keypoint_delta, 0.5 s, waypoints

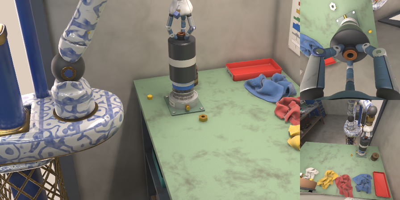R 82 616 1582, -1 100 2, -73 -2 69, 32, tips 0 -23 145, 21 12 146, -21 12 146. Base. Camera 926, -3 49 87, 100 7 0

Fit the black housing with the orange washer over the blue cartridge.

R500550500490499510511500490t500527484i467479474m534480474 B500500500
